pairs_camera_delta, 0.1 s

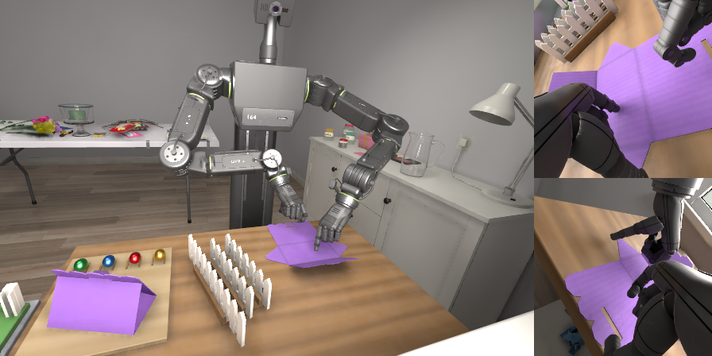R 81 135 802, -3 95 30, 67 25 -70, 31, tips 13 9 91, 13 69 92, 5 37 62, -8 34 55, -18 33 50. L 175 182 724, 1 91 41, 77 -27 58, 61, tips 13 11 103, 12 -89 104, 5 -37 62, -9 -33 56, -18 -33 50. Base. Camera 424, 7 -93 -35

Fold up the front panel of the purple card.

R: position x=+3 y=+13 z=+16 rotation rx=-0.3 ry=+0.1 rz=-0.5 thumb thumb_x=+0 thumb_y=-1 thumb_z=+0 index index_x=+0 index_y=-1 index_z=+0 middle middle_x=+0 middle_y=+0 middle_z=+0 ring ring_x=+0 ring_y=-1 ring_z=+0 little little_x=+0 little_y=+0 little_z=+0 | L: position x=+1 y=+4 z=+1 rotation rx=+0.6 ry=+0.1 rz=-0.7 grip=+1 thumb thumb_x=+0 thumb_y=+0 thumb_z=+0 index index_x=+0 index_y=-2 index_z=-1 middle middle_x=+0 middle_y=+1 middle_z=+1 ring ring_x=+0 ring_y=+0 ring_z=+0 little little_x=+1 little_y=+0 little_z=+0 | base forward=+0 left=+0 turn_left=+0.0
